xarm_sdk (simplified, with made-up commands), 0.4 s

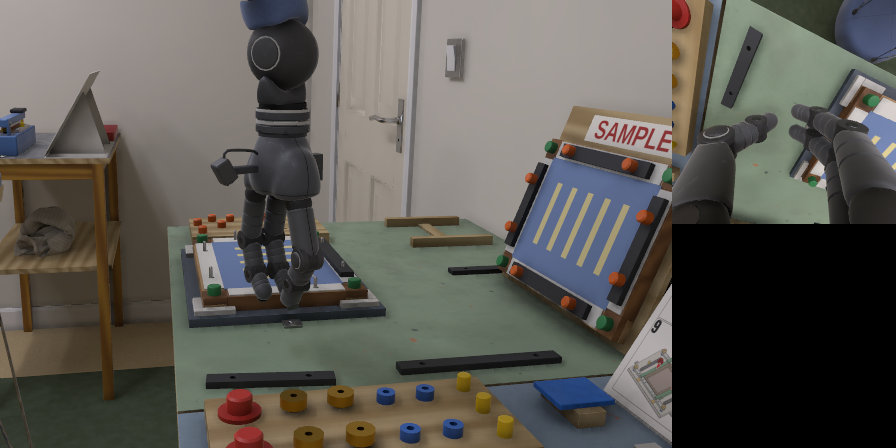R 685 -324 77, 1 0 -100, -52 85 0, 15, tips 0 -20 176, 15 19 178, -15 18 178. Base. Camera 721 -1117 339, 3 97 -23, 100 -2 3
arm.set_servo_cartesian([685.4, -324.1, 77.3, -179.8, 0.5, -148.4])
arm.set_gripper_position(86)
arm.move_thumb(0.0, -19.9, 176.3)
arm.move_index(15.2, 18.5, 178.0)
arm.move_middle(-15.2, 17.7, 177.8)
base.move(0.0, 0.0, 0.0)

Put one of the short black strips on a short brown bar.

arm.set_servo_cartesian([669.4, -388.0, 71.8, -180.0, 0.0, -166.2])
arm.set_gripper_position(89)
arm.move_thumb(0.0, -19.4, 176.2)
arm.move_index(15.2, 18.4, 178.1)
arm.move_middle(-15.2, 18.1, 177.8)
